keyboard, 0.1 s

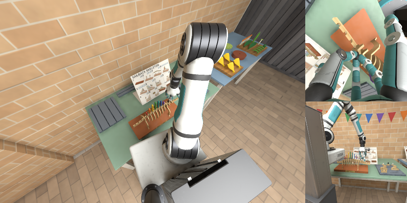R 153 740 533, 1 100 -1, -82 0 -58, 3, tips 0 -9 146, 92 -30 144, 6 8 146, -6 8 147, -89 -29 145. Base. Camera 913, 0 83 56, 100 0 0

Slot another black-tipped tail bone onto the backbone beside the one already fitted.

> a1 f2 w1 x3
